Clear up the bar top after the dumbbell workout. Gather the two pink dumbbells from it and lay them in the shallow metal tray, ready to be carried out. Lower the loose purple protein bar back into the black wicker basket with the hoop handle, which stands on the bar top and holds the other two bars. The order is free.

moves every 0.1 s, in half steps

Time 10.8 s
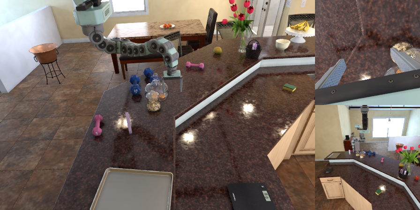C536 R517701569500600500400500501110e476633604

hold
B498501503
B491505511
B482510521
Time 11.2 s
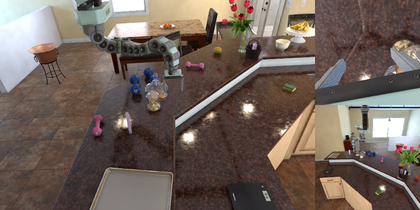C536 R519701572500600500400500500110e478633607

B473516532
B465520542
B457523550
B451525557
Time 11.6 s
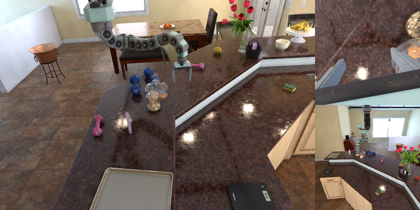C536 R537701604500600500401500487110e492633634

B447528563
B444529567
B441530569
B441530570
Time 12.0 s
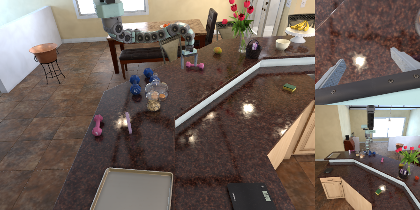C536 R560701670500600500406500465110e507633682

B442530569
B444529566
B448527562
B453525556
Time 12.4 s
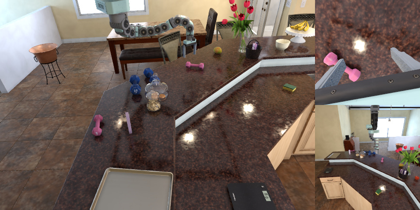C536 R566701730500600500415500447110e513633732

B459522549
B466518540
B475514530
B484510520
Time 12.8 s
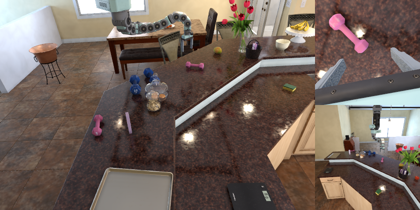C536 R565701764500600500422500438110e511633764

B492505510
hold
hold
hold
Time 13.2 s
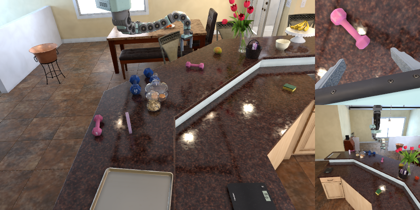C536 R564701767500600500422500437110e510633768

hold
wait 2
R500502500
R502504502498498500500
R504506504498496502500
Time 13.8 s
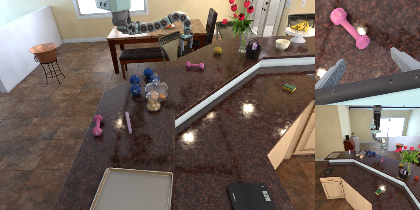C536 R565702767500600499423499436110e511634768

R507508505498496502500
R507510505498496502500
R507512507498494502500
R509512509496492504500
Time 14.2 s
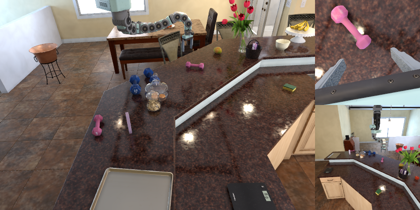C536 R566704769498600498425497433110e513635769

R509514507496492504500
R509516509496492502500
R509518509496490502500
R511516511496490504500
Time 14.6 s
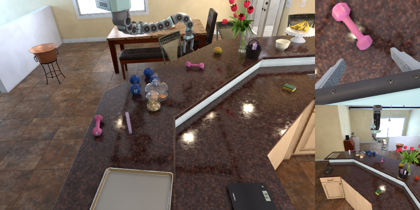C536 R568707771495600494430492429110e517636771

R513516511496488504500e523506508
R513516511496486504500e522512504
R511518509494486505500e523514506
R511516511494486505500e520512504
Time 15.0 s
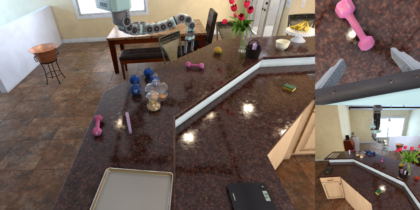C536 R571711773492599489438487423110e522638773

R511514511494486503500e517512506
R509514509496484502500e515512505
R509512509496484502500e517508504
R509510507496484502500e512506501
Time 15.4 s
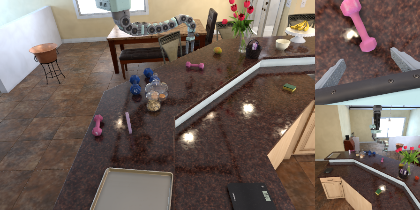C536 R573713775492598485447483417110e526640774

R509508507496484502500e512502499
R509508507498484500500e512506495
R515508505502486500500e512502481
R514514503506490499500e515504472
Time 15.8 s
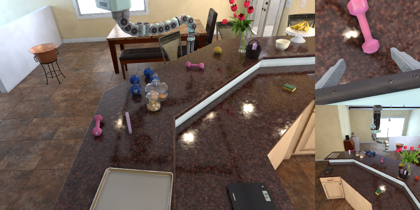C536 R574715776492598483456481412110e528640773

R516514498508494499500e515500464
R516510500510496497500e508498463
R512508497510498497500e508498459
R508510495510498497500e504500457
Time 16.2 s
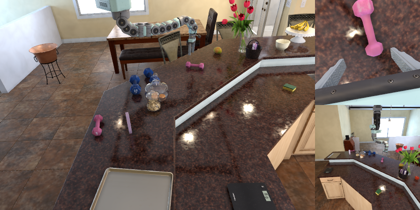C536 R577718775494599488459487410110e531639766

R503510494510498497500e504504455
R501506494510496497500e496500456
R499506492508498497500e498496460
R495506492508498497500e494500460
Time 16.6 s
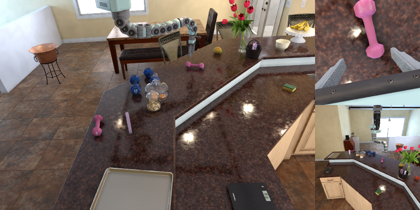C536 R578719774497600493461493408110e531638758

R491506493508498497500e490502463
R489508491506498497500e491500465
R489506491504498498500e491494469
R487508489504498500500e491498471
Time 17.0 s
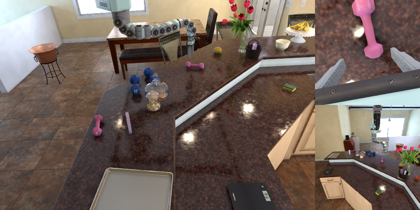C536 R575721772498600496462496408110e528638751

R489504491e492498477
R487504493504498500500e488498479
R487504493504498498500e486498477
R487506491e488502479
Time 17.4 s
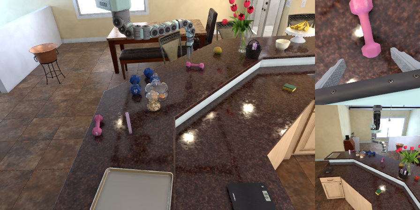C536 R573722770500600499463499407110e526637746

R487506493502500500500e490502483
R487506495e495498486
R493502495e497496490
R494504499
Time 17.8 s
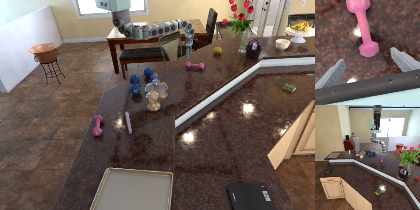C536 R571723769500600500463499407110e524637744

R496502498
hold
hold
hold
R506504497502500498460
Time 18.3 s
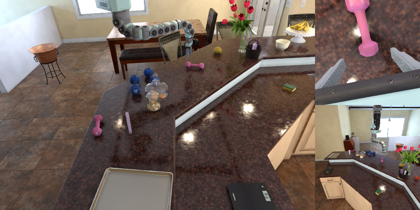C536 R570723769500600500463499407110e524637743

R512512495502500498460
R525524490499500494460
R537534486495500486460
R550546477492500479463
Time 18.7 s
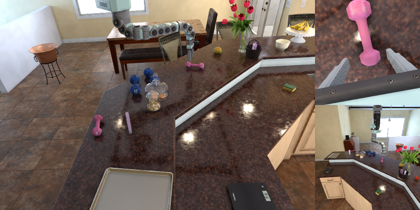C536 R577729767506600498463500407086e525639743

R560558476492500475500
R556566475492500477500
R544566482494500482500
R525560488
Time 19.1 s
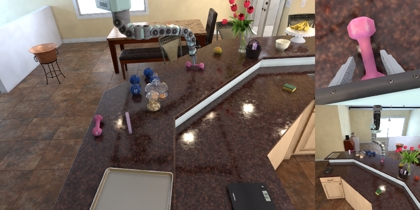C536 R587743762518598493463500407063e527645746

R510550497
R502538500
R502524500
R502510500
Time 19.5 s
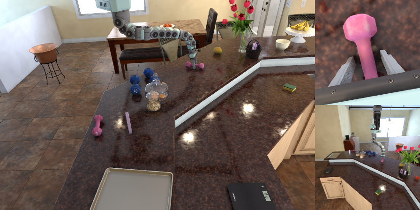C536 R587750762519598493463501407063e528652747

hold
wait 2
R500500502500500500460
R500500500500500500460
R500500500500500500460
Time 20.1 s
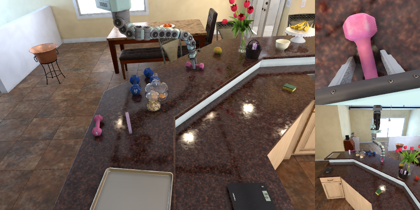C536 R587750762519598493463501407063e528652747

hold
hold
R500500502500500500460
R500500500500500500460
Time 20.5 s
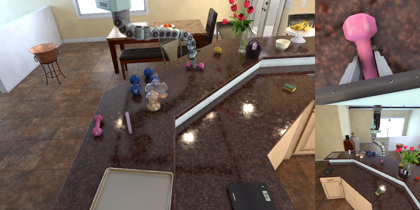C536 R587750762519598493463501407030e528652747

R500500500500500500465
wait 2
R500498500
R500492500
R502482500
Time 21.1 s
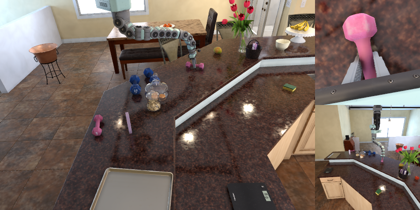C536 R587750762519598493463501407028e528652747

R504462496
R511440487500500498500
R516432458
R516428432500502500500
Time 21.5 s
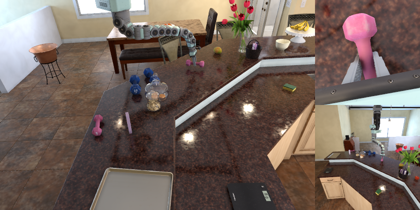C536 R587742758520598493463501407028e528645743

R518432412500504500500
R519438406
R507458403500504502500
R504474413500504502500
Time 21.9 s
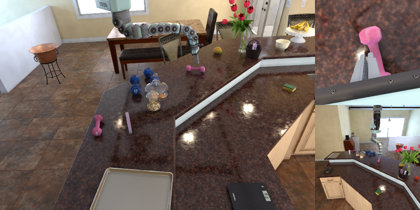C536 R590730740520598493461501408002e527636729

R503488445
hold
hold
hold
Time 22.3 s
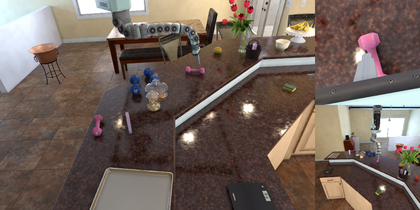C536 R591728733520598493460501408000e527634724

R500500500
R500500500500500500540
R496504500500500500540
R492510499498500500540
R488516497498498500540
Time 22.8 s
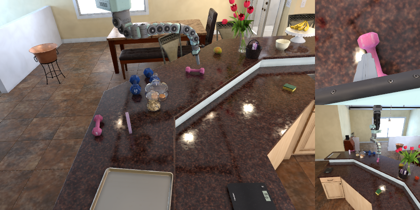C536 R590729733520598492460501408003e527635725

R488520497498496500540
R486522497500496500540
R488520501500496500540
R488520499500494500532
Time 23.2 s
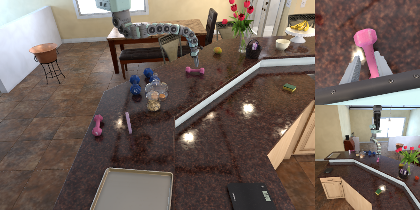C536 R587733732520598492463500407039e525636724

R490520499500494500500
R488522499500494502500
R490522501
R490522499500498500500
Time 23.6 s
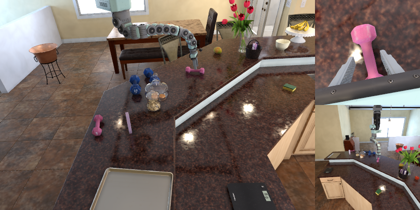C536 R585738732519598493466500406062e525638724

R492524499
R494526499
R496528500
R498530498
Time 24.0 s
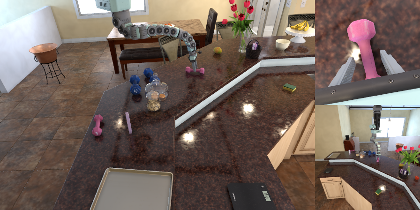C536 R584744732519598493467500406062e525641724

R500534500
R500530500
R500524502
R500516500
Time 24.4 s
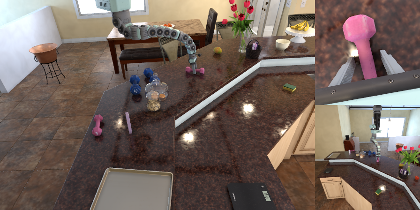C536 R584750732519598493466500406062e526646725

hold
R500500502500498500500
hold
hold
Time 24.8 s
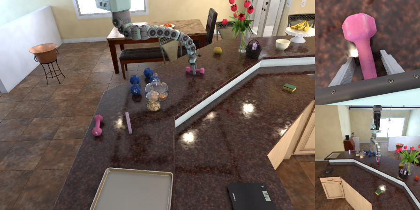C536 R583751732519598493467500406062e526646725

R500502500500500500460
R502504500500500500460
R502504500500500500460
R500500500
